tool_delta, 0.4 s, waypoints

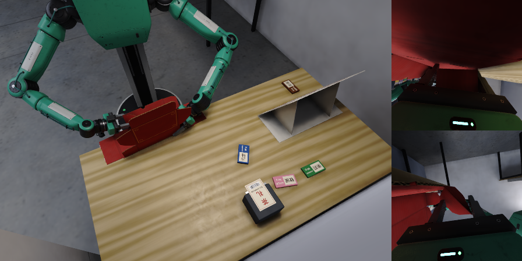R -381 953 712, 83 31 47, -49 -1 87, 56. L -158 981 676, -76 54 -37, 45 2 -89, 84. Base. Camera 1777, -3 83 55, 100 3 0

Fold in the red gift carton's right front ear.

R500482503500500500460 L508499504499502502499 B500500500
